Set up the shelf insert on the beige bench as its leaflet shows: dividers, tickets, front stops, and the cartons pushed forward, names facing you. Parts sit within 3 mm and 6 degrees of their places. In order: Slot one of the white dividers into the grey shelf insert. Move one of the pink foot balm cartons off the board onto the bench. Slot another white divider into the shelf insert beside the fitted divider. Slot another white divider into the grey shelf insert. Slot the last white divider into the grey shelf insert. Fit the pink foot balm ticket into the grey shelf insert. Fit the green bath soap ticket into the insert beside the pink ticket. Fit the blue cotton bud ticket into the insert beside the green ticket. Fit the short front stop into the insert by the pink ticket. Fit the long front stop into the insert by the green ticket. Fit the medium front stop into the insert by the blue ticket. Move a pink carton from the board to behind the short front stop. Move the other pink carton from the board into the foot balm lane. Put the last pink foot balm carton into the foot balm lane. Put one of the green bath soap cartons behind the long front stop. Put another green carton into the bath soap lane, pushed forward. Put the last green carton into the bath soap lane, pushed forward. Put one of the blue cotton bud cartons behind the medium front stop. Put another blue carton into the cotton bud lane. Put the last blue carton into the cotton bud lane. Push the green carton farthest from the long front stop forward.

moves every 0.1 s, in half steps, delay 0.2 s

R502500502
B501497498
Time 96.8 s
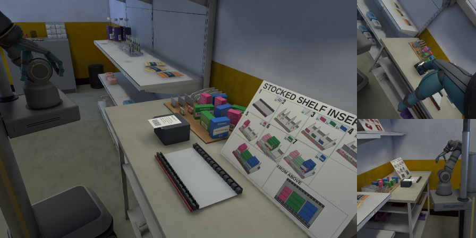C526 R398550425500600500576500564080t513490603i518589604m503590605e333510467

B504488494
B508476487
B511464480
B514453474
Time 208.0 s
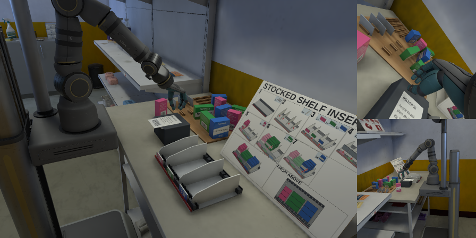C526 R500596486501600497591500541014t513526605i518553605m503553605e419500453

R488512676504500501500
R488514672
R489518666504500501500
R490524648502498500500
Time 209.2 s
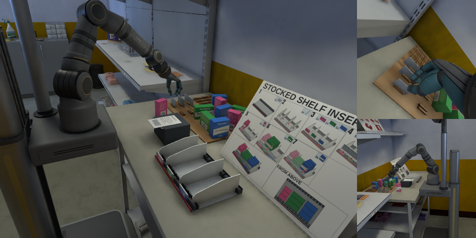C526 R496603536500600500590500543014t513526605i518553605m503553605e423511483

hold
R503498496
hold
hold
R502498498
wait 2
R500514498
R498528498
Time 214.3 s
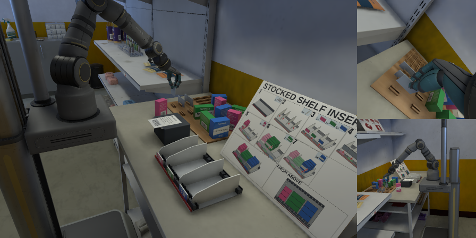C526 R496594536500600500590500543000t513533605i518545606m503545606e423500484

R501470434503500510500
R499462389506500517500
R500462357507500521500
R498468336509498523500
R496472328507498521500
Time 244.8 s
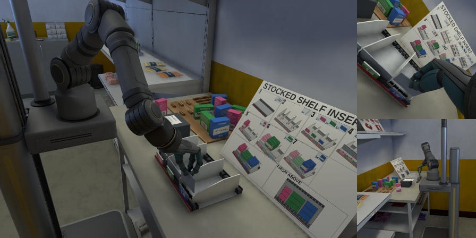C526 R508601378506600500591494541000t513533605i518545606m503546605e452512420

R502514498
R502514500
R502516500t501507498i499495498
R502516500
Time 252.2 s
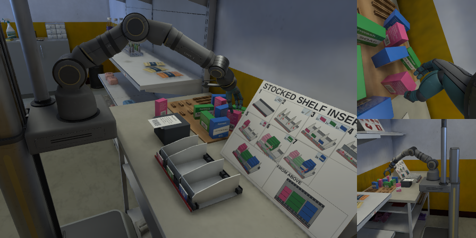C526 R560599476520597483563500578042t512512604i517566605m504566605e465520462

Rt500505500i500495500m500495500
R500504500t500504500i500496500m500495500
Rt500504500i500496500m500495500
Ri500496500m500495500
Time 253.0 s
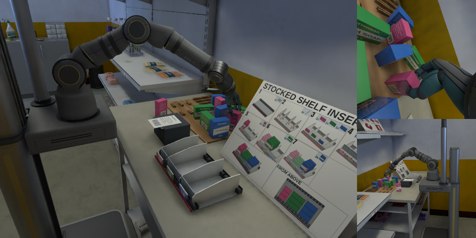C526 R560600476520597483563500578028t512518605i517558605m504559606e466521461

R500496498t501510498i500497499
R500486498i500495499m500496499
R500474500
R498446500500502500500m500495499
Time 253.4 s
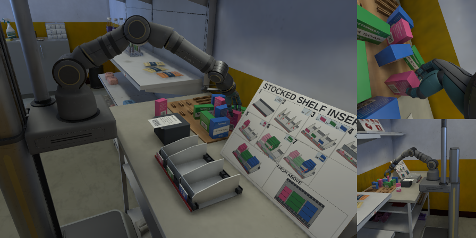C526 R560600475520597483563500578026t513519604i518558605m503558606e466521461

R495420495500508500500e473466517
R488388488500524500500
R477370479500540500500
R466374469500560500500
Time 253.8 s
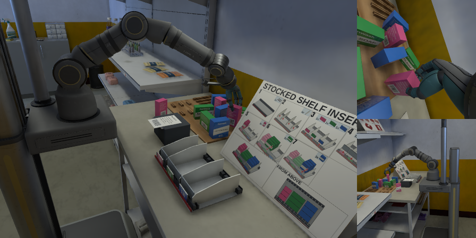C526 R560590475519597483566500575026t513519604i518558605m503557606e462517463

R457388460500572500500
R451416457500580500500
R450434453500584500500
R450454453500586500500
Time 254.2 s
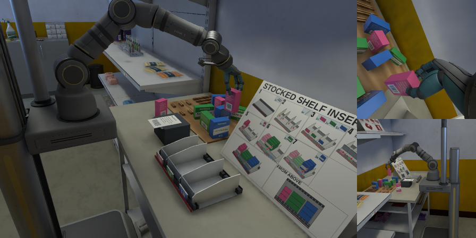C526 R554572470512597477587500549026t513519604i518558605m503557606e451507469

R452464451498588500500e455512581
R452474453498588500500e464526584
R452478453498588500500e475538581
R450484453498586500500e484546572
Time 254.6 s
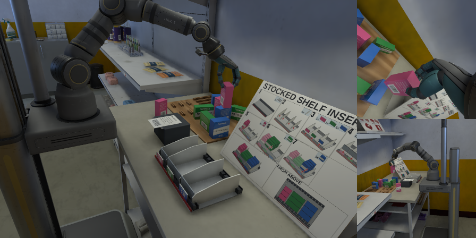C526 R546566462501597475600501506026t513519604i518558605m503557606e443506480

R450490451498586500500
R450496451498586500500
R450500451498586500500t499509498
R450506451498588502500
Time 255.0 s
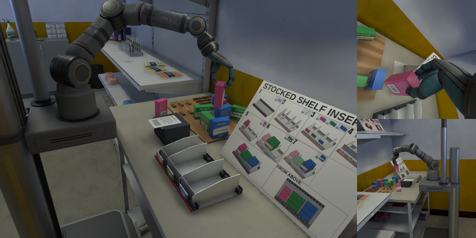C526 R538565455490597477592500462026t513519604i518558605m503557606e441513490

R450508451498588502500
R451512449498586502500
R451514449498586502500
R449516448500586502500
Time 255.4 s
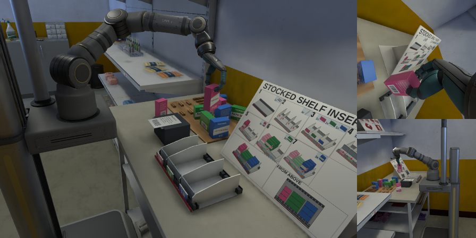C526 R530565448480597484565500424026t512519604i518558605m503557606e444520494

R449518448500586500500e542542492
R449520448500586500500
R449522448500584500500
R449524448500584502500
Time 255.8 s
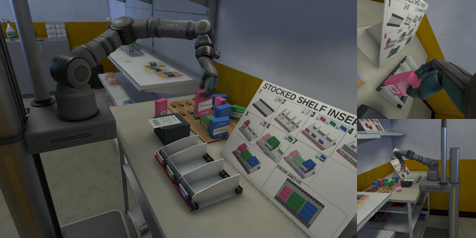C526 R521568440475597494525501403026t512519604i518558605m503557606e450527493

R447526448500586502500
R446528450500586502500
R446530450500586502500
R447532448500584502500
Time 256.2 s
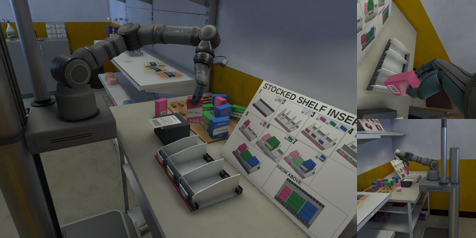C526 R513572433475597506480501402026t512519604i518558605m503557606e456530489

R447534448500584502500e540526457
R447536448500584500500
R446540450500584500500
R446548452500582500500e531506450
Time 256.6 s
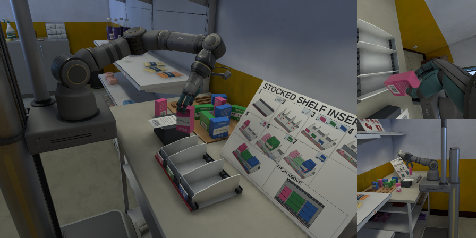C526 R505578426480597516439500421026t512519604i518558605m503557606e463534483

R450554455500576500500e527496447
R464542469500556500500e518490460
Re510492475
hold
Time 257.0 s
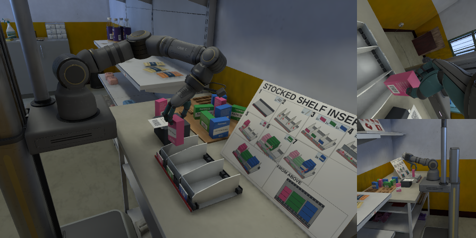C526 R498585419488597523412500452026t512519604i518558605m503557606e467534475

R498502498
hold
hold
R498516500501498504500
R498532500501496506500
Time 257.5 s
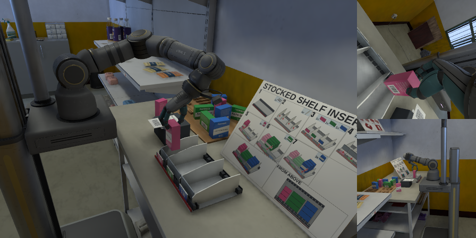C526 R497586418489597523410500457026t512519604i518558605m503557606e467534474

R498546498
R498552498
R498554498
R496554499t501508499m500495498
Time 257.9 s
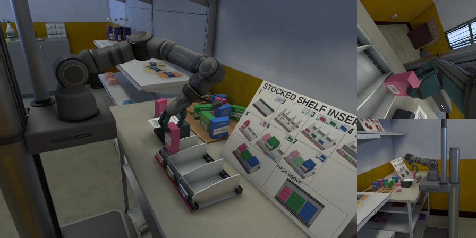C526 R496591418487596524410498456026t512519604i518558605m503557606e468537474

R496544497
R496534497
R496520497
R498512500t500507499i500497499m500497499
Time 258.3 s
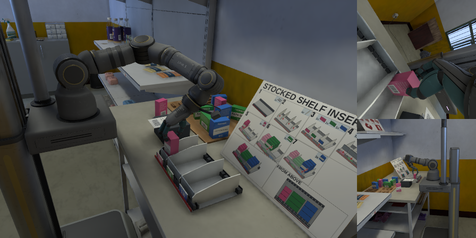C526 R496600418486596524410498456026t513519605i518557605m503557606e469540474

R498506500t500502500i500499500m500499500
R500504500t500499500i500501500m500501500
Rt500499500i500502500m500501500
Rt500498500i500502500m500502500
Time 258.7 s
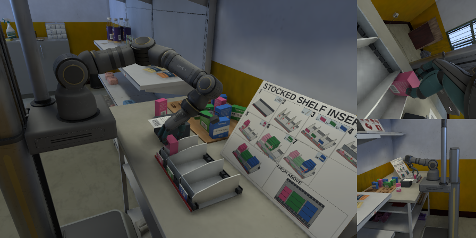C526 R496601417486596524410498456027t512518605i518558605m503557606e469540474

Rt500498500i500503500m500503500
Rt500497500i500503500m500503500
Rt500498500
hold
